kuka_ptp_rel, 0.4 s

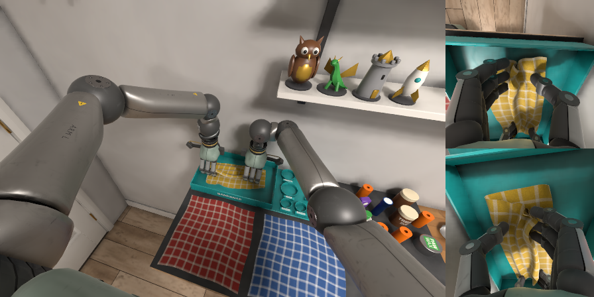R joints 61 -17 -18 29 -71 -83 -85, 646 61 33, 6 1 -100, -100 0 -6, 33, tips 0 -26 145, 23 25 147, 0 24 147, -23 25 147. L joints 95 29 -118 76 -64 7 -42, 628 234 33, 6 0 -100, 100 -1 6, 33, tips 0 26 145, 23 -24 147, 0 -24 147, -23 -25 147. Torso joints 790. Base. Camera 135 27 651, 69 22 -69, 31 -95 0

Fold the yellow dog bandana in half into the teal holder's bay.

R: PTP_REL {A1 4.72, A2 -1.28, A3 0.72, A4 -9.45, A5 9.64, A6 2.31, A7 -9.83}
R: GRIP(28.9)
R: SET_thumb({thumb_x 0.0, thumb_y 0.5, thumb_z -0.2})
R: SET_index({index_x 0.0, index_y -0.2, index_z -0.1})
R: SET_middle({middle_x 0.0, middle_y -0.2, middle_z -0.1})
R: SET_ring({ring_x 0.0, ring_y -0.2, ring_z -0.1})
L: PTP_REL {A1 -0.50, A2 -3.61, A3 -0.56, A4 -6.46, A5 -2.02, A6 4.83, A7 -2.64}
L: GRIP(29.5)
L: SET_thumb({thumb_x 0.0, thumb_y -1.4, thumb_z -0.2})
L: SET_index({index_x 0.0, index_y 1.2, index_z 0.0})
L: SET_middle({middle_x 0.0, middle_y 0.2, middle_z 0.0})
L: SET_ring({ring_x 0.0, ring_y 1.1, ring_z -0.3})
